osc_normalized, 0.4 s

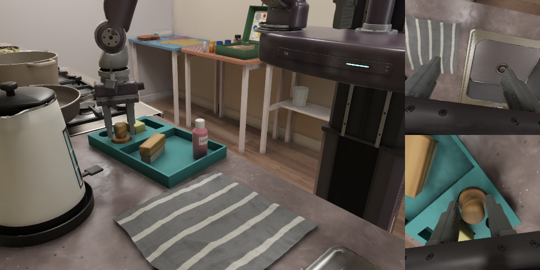R 459 -335 968, 0 1 -100, 94 -34 0, 42. L 365 194 1248, 0 0 -100, 0 100 0, 94. Base. Camera 759 354 1276, -58 -71 -41, -78 63 0

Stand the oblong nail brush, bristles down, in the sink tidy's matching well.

[-0.013, 0.026, 0.205, -0.001, 0.001, -0.060, 0.12, 0.000, 0.000, 0.000, 0.000, 0.000, 0.000, -1.00, 0.000, 0.000, 0.000]
